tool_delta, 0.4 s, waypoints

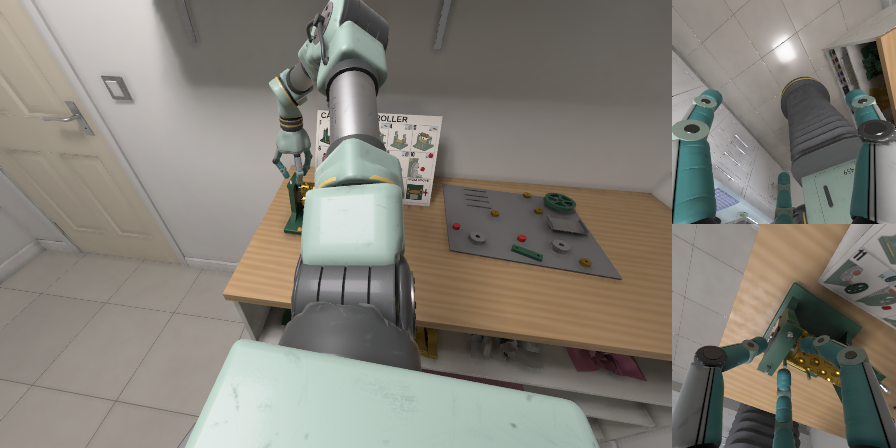R -119 421 682, -3 100 3, 98 3 -18, 42, tips 0 -30 146, 25 15 147, -24 14 146. L -423 148 -22, 0 100 0, 18 0 98, 142, tips 0 82 147, 71 -41 147, -71 -41 147. Base. Head -80 42. Camera 581, 0 67 74, 100 0 0

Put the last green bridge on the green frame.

R501499460500500500503t500500500i501501500m498501500 L500500500 B500500500 E500500
